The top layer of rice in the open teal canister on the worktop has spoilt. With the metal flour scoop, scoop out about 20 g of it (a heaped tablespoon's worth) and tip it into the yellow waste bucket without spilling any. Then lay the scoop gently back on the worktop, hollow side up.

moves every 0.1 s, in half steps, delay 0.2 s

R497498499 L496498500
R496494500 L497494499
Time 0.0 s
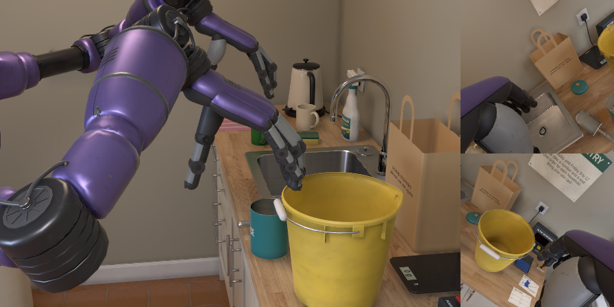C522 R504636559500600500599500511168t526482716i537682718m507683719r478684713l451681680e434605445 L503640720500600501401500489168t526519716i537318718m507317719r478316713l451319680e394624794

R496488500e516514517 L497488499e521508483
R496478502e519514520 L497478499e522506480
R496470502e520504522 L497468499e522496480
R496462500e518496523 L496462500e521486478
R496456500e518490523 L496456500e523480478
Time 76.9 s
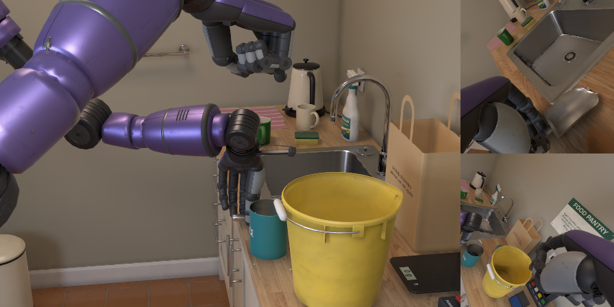C522 R507590546511599510574486565000t557636665i551693712m509570612r483566603l462566595e413577425 L513728694496599490495489401012t527439717i537400719m507401719r478404712l451401691e393654700

Lt500503500i500496500m500496500r500495500l500495500
Lt499506500i500493500m500492500r500489500l500490500
Lt499507500i500492500m500491500r500487500l501488500
Lt500504500l500489500
hold
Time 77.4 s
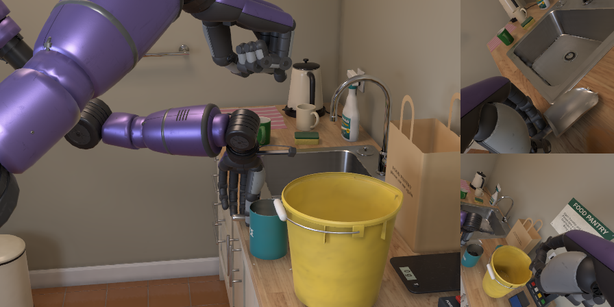C522 R507590546511599510574486565000t557636665i551693712m509570612r483566603l462566595e413577425 L513728694496599490495489401024t527444718i537394719m507394719r478396712l452393691e393654700

hold
L496490502
L497472503
L497448503
L495426504
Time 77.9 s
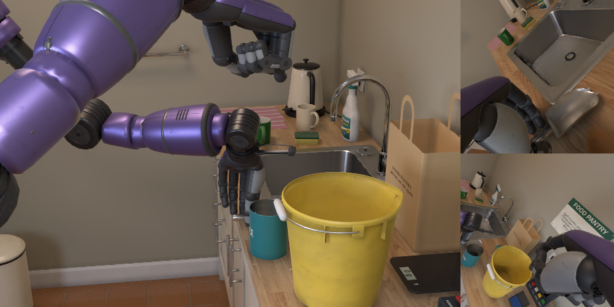C522 R508590545511599510574486565000t557636665i551693712m509570612r483566603l462566595e413577425 L513727695496599490495489401032t527447718i537389719m507389719r478388712l452384691e393654700

L495414504
L497408503e542464507
L496412502e544464502
L500422500499500503500e534472456
L500434500e525480412
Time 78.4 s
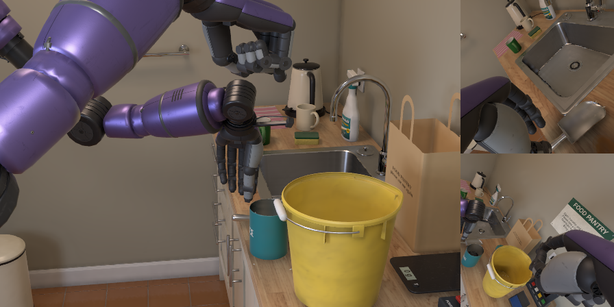C522 R507590546510599510574486566000t557636665i551693712m509570612r483566603l462566595e413577425 L512703696497599490495490401032t527447718i537389719m507389719r478388712l452384691e395653703

L497446497e523478408
L494460496e523476430
L497478497e523478460
hold
hold
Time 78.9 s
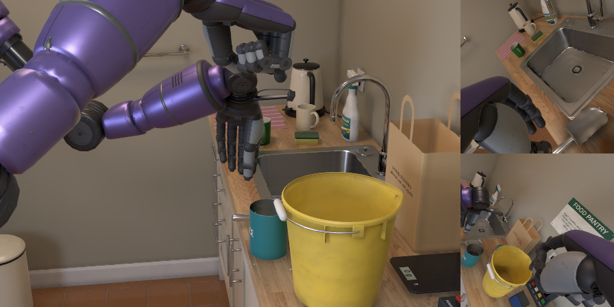C522 R507590545510599510574486565000t557636665i551693712m509570612r483566603l462566595e413577425 L512690696496599487495487401032t527447718i537389719m507389719r478388712l452384691e396652687

hold
hold
hold
hold
hold
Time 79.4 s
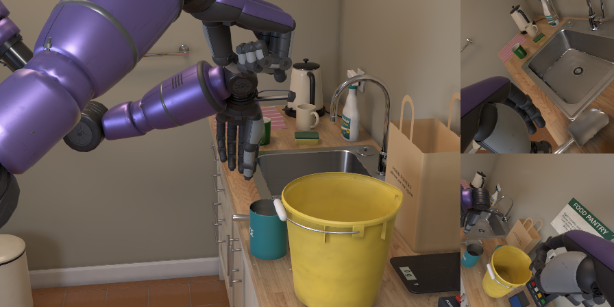C522 R507590545511599510574486565000t557636665i551693712m509570612r483566603l462566595e413577425 L512691696496599489495489401032t527447718i537389719m507389719r478388712l452384691e396652686

hold
hold
hold
hold
hold
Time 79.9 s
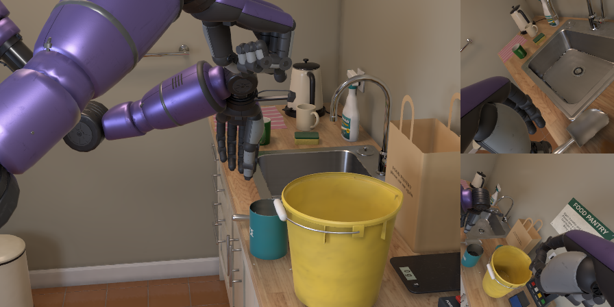C522 R507590545511599510574486565000t557636665i551693712m509570612r483566603l462566595e413577425 L512691696496599489495489401032t527447718i537389719m507389719r478388712l452384691e396652686

hold
hold
hold
hold
hold
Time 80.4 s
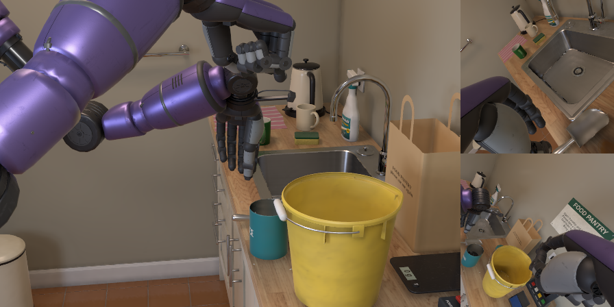C522 R507590545511599510574486565000t557636665i551693712m509570612r483566603l462566595e413577425 L512691696496599489495489401032t527447718i537389719m507389719r478388712l452384691e396652686

done
